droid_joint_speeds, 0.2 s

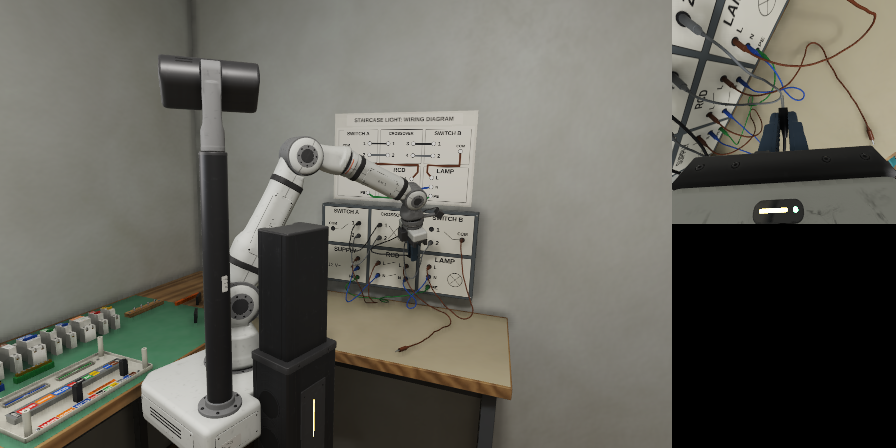R joints 117 20 93 22 52 -2, -149 -556 247, 14 -38 -91, -78 52 -34, 11. Torso joints 480. Base. Camera -730 605 556, 61 -78 -16, -79 -62 2

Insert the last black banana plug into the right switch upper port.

[-0.16, 0.31, -0.84, -0.24, 0.40, -1.19, 1.00, 0.000, 0.000, 0.000, 0.00]
